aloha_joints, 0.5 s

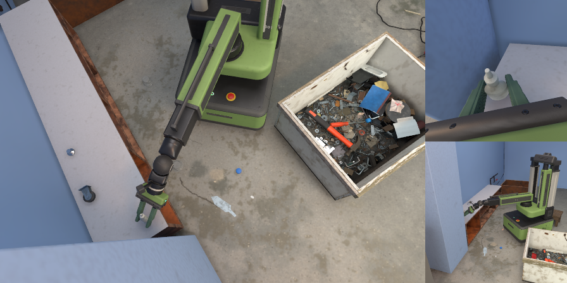R joints 9 106 -10 -33 12, 877 -153 426, 82 -22 -53, -26 -97 0, 37. Torso joints 62. Camera 831 216 1499, -29 -16 -94, -23 97 -9
[0.155, 0.106, -0.175, -0.569, 0.203, 0.34, 0.062]

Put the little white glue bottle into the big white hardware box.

[-0.021, 0.016, -0.026, -0.570, 0.025, 0.31, 0.062]
